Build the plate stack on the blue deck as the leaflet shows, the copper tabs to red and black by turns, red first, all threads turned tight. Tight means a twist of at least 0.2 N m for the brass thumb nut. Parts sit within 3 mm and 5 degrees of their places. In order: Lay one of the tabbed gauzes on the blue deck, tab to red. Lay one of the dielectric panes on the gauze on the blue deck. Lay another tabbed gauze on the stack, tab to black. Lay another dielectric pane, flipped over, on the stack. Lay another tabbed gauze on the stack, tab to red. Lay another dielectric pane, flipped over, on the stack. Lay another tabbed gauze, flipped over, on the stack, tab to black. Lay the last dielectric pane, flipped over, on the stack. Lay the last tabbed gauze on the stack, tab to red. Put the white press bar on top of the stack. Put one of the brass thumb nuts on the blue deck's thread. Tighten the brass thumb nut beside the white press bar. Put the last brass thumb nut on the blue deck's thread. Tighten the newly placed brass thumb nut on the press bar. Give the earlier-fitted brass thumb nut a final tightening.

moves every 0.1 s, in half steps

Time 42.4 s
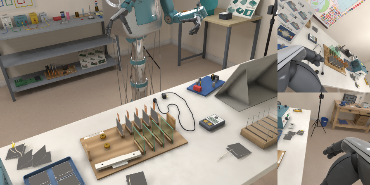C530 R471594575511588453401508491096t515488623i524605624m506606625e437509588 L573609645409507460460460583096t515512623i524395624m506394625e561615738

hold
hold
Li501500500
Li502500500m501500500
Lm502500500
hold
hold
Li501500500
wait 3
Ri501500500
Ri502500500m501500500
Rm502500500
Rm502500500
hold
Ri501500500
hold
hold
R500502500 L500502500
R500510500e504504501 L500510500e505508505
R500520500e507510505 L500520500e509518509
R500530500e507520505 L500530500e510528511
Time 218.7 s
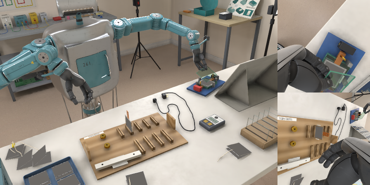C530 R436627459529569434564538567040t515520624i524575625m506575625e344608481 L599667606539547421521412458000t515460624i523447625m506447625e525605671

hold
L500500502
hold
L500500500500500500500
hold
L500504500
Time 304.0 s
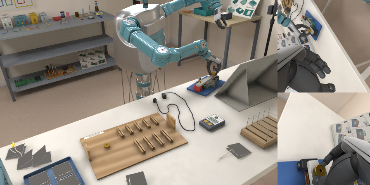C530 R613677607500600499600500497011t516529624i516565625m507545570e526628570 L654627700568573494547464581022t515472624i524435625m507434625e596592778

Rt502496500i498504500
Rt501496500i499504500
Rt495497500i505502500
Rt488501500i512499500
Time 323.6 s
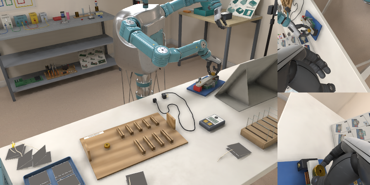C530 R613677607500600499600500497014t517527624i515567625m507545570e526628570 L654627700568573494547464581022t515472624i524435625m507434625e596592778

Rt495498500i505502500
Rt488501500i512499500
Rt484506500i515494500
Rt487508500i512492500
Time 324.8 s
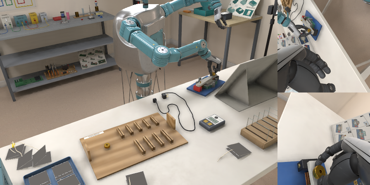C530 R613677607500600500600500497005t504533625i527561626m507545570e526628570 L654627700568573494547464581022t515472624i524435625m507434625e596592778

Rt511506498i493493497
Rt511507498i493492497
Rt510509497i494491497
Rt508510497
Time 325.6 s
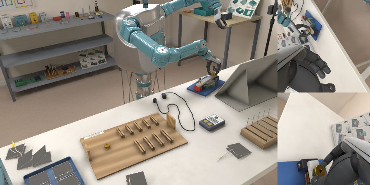C530 R613677607500600499600500497015t517526625i515567625m507545570e526628570 L654627700568573494547464581022t515472624i524435625m507434625e596592778

R500502500t490500500i509500500
Rt485504500i515496500
Rt485507500i515493500
Rt492508500i508492500
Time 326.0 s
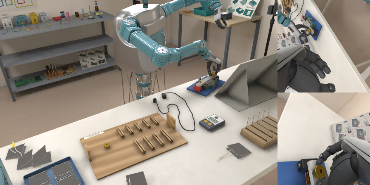C530 R613677607500600499600500497012t503528625i529565625m507545570e526628570 L654627700568573494547464581022t515472624i524435625m507434625e596592778

Rt500509499i500492499
Rt506511499i494490498
Rt508510499i494491498
Rt508505500i495493498
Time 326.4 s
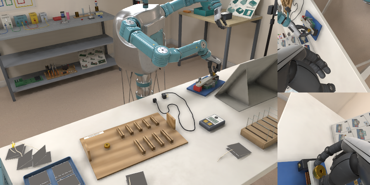C530 R613677607500600500600500497002t501535624i529559625m507545570e526628570 L654627700568573494547464581022t515472624i524435625m507434625e596592778

Ri495494498
Rt510504499i494494497
Rt510505498i493494497
Rt511505498i493494497
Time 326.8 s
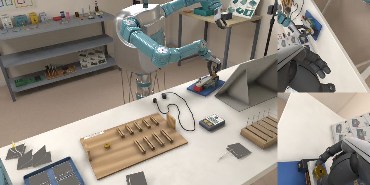C530 R613677607500600500600500497006t504533625i526562626m507545570e526628570 L654627700568573494547464581022t515472624i524435625m507434625e596592778

Rt511507498i493493497
Rt511508497i494492497
Rt511509497
Ri498491498
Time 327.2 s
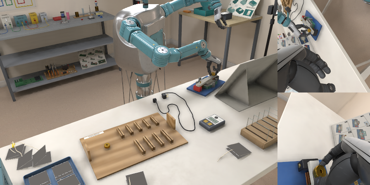C530 R613677607500600500600500497010t511529624i518565625m507545570e526628570 L654627700568573494547464581022t515472624i524435625m507434625e596592778

Rt506506499i499494499
Rt505500500i498501500
Rt504496500i498504500
hold
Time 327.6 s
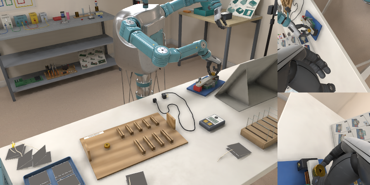C530 R613677607500600499600500497014t516527624i515567626m507545570e526628570 L654627700568573494547464581022t515472624i524435625m507434625e596592778

hold
Rt500498500
Rt499499500i501500499
Rt500501500i501500500
Rt499500500m500500502
Rt499500500m499500502
Rm499500502
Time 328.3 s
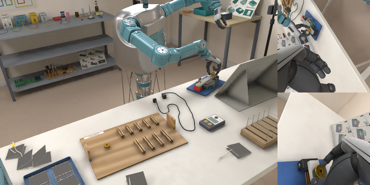C530 R613677607500600499600500497017t516525624i515569626m506545571e526628570 L654627700568573494547464581022t515472624i524435625m507434625e596592778

Rt499498500i500502500m499500502
Rt499491502i500511502m500499511
Rt499480502i501521501m499512535
Rt500470500i505527500m498542549
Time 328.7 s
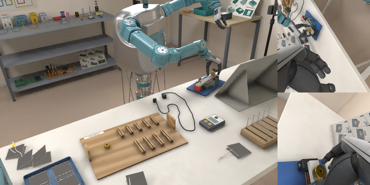C530 R613677607500600499600500497040t515511626i516585627m505548597e526628570 L654627700568573494547464581022t515472624i524435625m507434625e596592778

Rt501475498i506521498m498557540
Rt500482496i506514497m501545517
Rt500492498i504507498
R500500500m502512499
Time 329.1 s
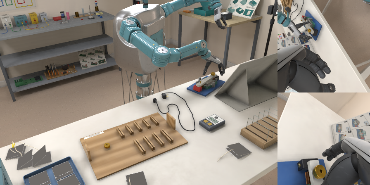C530 R613677607500600499600500497096t515489623i523602626m505600625e526628570 L654627700568573494547464581022t515472624i524435625m507434625e596592778

Rm501507500
hold
Rt500505501i500494501m500491500
Rt500510501i500488501m500488500
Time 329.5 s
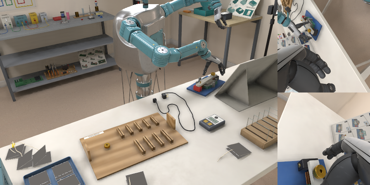C530 R612677607500600499600500497094t515491624i523600626m506601625e526628570 L654627700568573494547464581022t515472624i524435625m507434625e596592778

Rt500515501i500489500m500488500
Rt500513500m500488500
Rt500512500i501494499m500488500
Rt500512500i501489500m500488500
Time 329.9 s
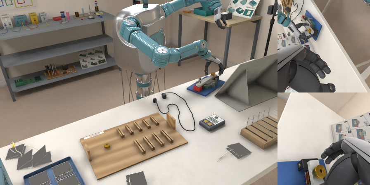C530 R612677607500600499600500497068t516506624i524591625m506587625e526628570 L654627700568573494547464581022t515472624i524435625m507434625e596592778

Rt500513500i500488500m500488500
Rt500511500i500488500m500488500
Rt500509500i500489500m500495500
Rt500502500i500495500m500496500
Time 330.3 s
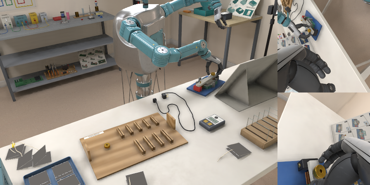C530 R612677607500600499600500497038t515520625i524574626m506574625e526628570 L654627700568573494547464581022t515472624i524435625m507434625e596592778

Rt500502500i500496500
Rm500498500
Rt500509498i499494499m500495499
Rt500502500i500499500m500499500
hold
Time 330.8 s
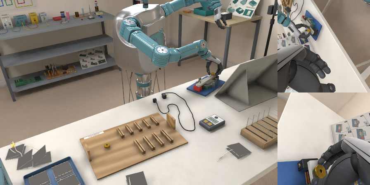C530 R612677607500600499600500497029t516525624i523569625m506569625e526628570 L654627700568573494547464581022t515472624i524435625m507434625e596592778

hold
hold
Rt500499500
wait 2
R500500500500494500500
R500500500500488498500
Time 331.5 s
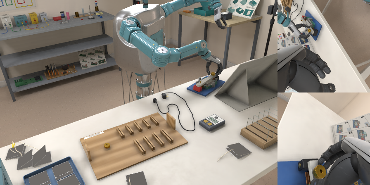C530 R613677607500600499600500500034t515522624i524571625m506571625e526628570 L654627700568573494547464581022t515472624i524435625m507434625e596592778

R500498498500480500500
R500500500502474500500
R500498500502472500500
R500498500500472500500
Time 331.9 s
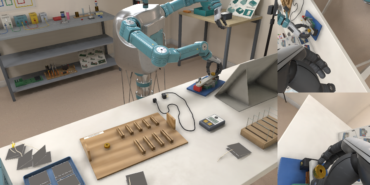C530 R612677607500600500598500518034t515522624i524571625m506571625e525627568 L654627700568573494547464581022t515472624i524435625m507434625e596592778

R502498500500472500500
R500500500500472500500
R500500500500472500500
R500498500502472500500
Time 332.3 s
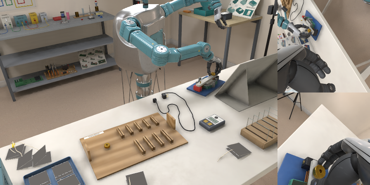C530 R613677607500600500592500538034t515522624i524571625m506571625e525626568 L654627700568573494547464581022t515472624i524435625m507434625e596592778

R500498500502472500500
R500500500500474500500
R500500500500478500500
R500500500500484500500e506494501
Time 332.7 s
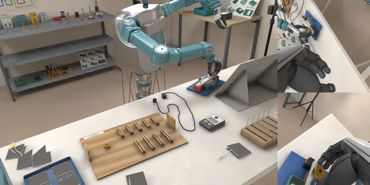C530 R613677607500600500585499553034t515522624i524571625m506571625e526626569 L654627700568573494547464581022t515472624i524435625m507434625e596592778

R500500500500492500500
hold
hold
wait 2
Rt500505500i500495500m500495500
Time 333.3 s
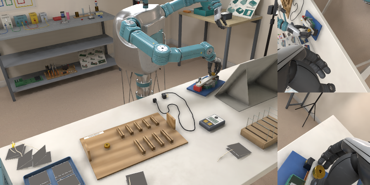C530 R613677607500600500583499556033t515522624i524571625m506571625e526625569 L654627700568573494547464581022t515472624i524435625m507434625e596593778

hold
Rt500505500i500494500m501495500
Rt500505500i500494500m501495500
Rt500504500i500494500m500495500
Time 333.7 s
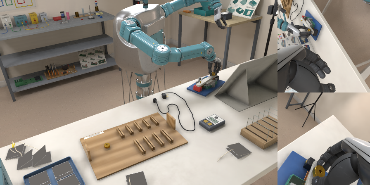C530 R613677607500600500583499556022t515528625i524565626m507564626e526625569 L654627700568573494547464581022t515472624i524435625m507434625e596593778

Rt500499500i500500499m500495500
Rt501512497i499493498m499495498
Rt502525492i498488496m499490495
Rt503529488i497485495m499488493
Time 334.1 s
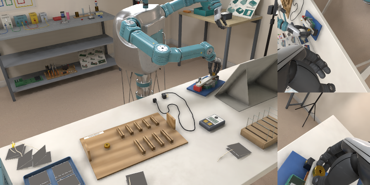C530 R613677607500600500583500556019t515529624i524563625m506563625e526625569 L654627700568573494547464581022t515472624i524435625m507434625e596593778

Rt503523492i498488496m500490495
Rt503523491i498487495m500489495
Rt504526490i497485495m500488495
Rt504528489m499487494
hold
Rt504530488i497484494m499486494
R502502500t505531487i497483494m500486493
R502504500
R500508500500508500500
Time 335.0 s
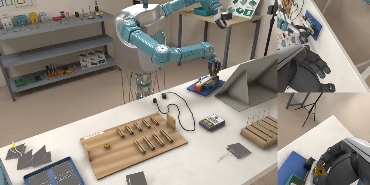C530 R613677607500600501583499556018t515530624i524563625m506562625e526626569 L653627700568573494547464581022t515472624i524435625m507434625e596593778

R500508498500524500500
R500510498500534502500
R500510500498538502500
R500510500498538502500
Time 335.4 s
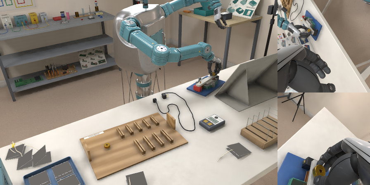C530 R613677607500600500593500537017t512530624i524563625m506562624e525626568 L653627700568573494547464581022t515472624i524435625m507434625e596593778

R500510500500538500500
R500510500500530500500
R500510500500516500500t510531487m499488495
hold
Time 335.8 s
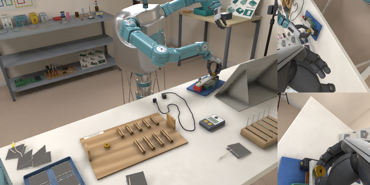C530 R613677607501600500598499518016t510531623i524563625m506562624e525626568 L653627700568573494547464581022t515472624i524435625m507434625e596593778

hold
Rt512531487
hold
hold
R500510500500512502500t513531487i497483494
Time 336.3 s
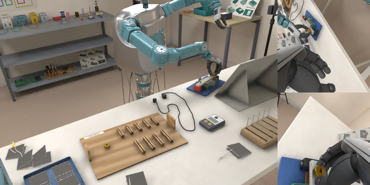C530 R613677607501600500598499518016t510531623i524563625m506562624e525627568 L653627700568573494547464581022t515472624i524435625m507434625e596593778

R500510500500522502500
R500512500500524502500
R498510500500522500500
R498510502500516500500
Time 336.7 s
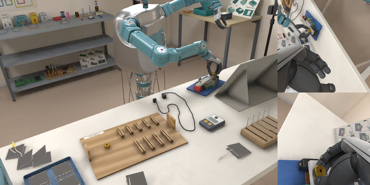C530 R612677607501600500600499504016t511531623i524563626m506562624e525628569 L653627700568573494547464581022t515472624i524435625m507434625e596593778

Rt514531487i497482493
hold
hold
hold
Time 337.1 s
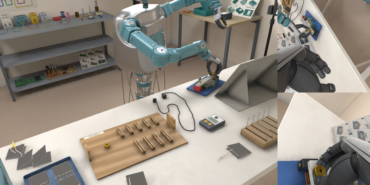C530 R612677607501600500600499501016t512531624i524563625m506562624e525628569 L653627700568573494547464581022t515472624i524435625m507434625e596593778

R500510502500512502500
R498510502500522502500
R498510502500518502500t515531486
hold
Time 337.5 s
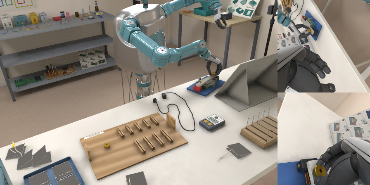C530 R612677607501600500600499491016t512531624i524563625m506561624e526629570 L653627700568573494547464581022t515472624i524435625m507434625e596593778

hold
R499510504500502500500
Ri496480492
hold
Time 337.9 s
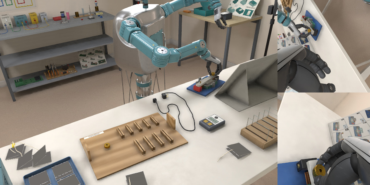C530 R612677607501600500600499491017t512531623i524564626m506561624e526629570 L653627700568573494547463581022t515472624i524435625m507434625e596593778

hold
R501510504500510502500
R498510502500516502500
R498508502500512500500i498482493m500489496
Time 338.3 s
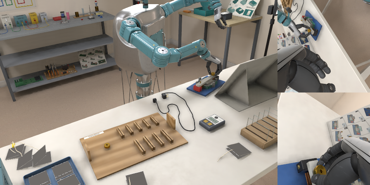C530 R613678607501600500599499487017t519530624i523563625m506561624e526629570 L653627700568573494547464581022t515472624i524435625m507434625e596593778

hold
R498508502500504502500
Rt506532486
hold
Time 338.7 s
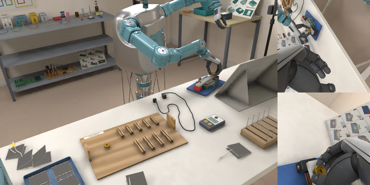C530 R612678607501600500599499483017t519530624i525562625m506562624e526629571 L653627700568573494547464581022t515472624i524435625m507434625e596593778

hold
R498510502500490502500t505525491i496485495m500491497
R498510502500482502500t505520493i497488496m500494498
R498510500500488502500t504516495i497490497m500496499
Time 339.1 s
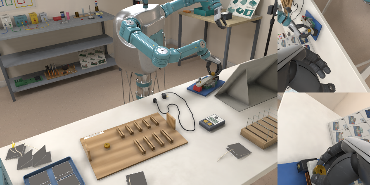C530 R613678607501600500600499491018t520530624i524563625m506562624e526629570 L653627700568573494547464581022t515472624i524435625m507434625e596593778

Rt503514496i498491497m500497500
Rt501512497i499492498m500498500
Rt500511497i499493498m500499500
Rt500510498
Rt500509498m500499500
R500500500500500500500i499494498
